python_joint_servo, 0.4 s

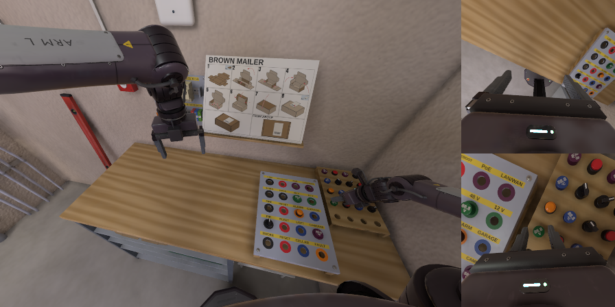R joints 68 95 -103 89 -30 8 -101, 413 -571 94, 42 6 -91, 14 -99 0, 40. L joints 132 14 -120 86 -76 41 157, 513 65 400, 0 0 -100, 0 -100 0, 110. Torso joints 868. Base. Camera 137 -18 733, 71 -13 -69, -18 -98 0
right.servo_j([1.189, 1.658, -1.803, 1.552, -0.527, 0.136, -1.771])
right.gripper.move(0.040)
left.servo_j([2.297, 0.236, -2.088, 1.498, -1.318, 0.721, 2.738])
left.gripper.move(0.110)
torso.move(0.868)
base.move(0.000, 0.000, 0.000)

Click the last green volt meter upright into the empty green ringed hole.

right.servo_j([1.149, 1.616, -1.836, 1.512, -0.454, 0.143, -1.756])
left.servo_j([2.297, 0.235, -2.089, 1.497, -1.318, 0.722, 2.738])
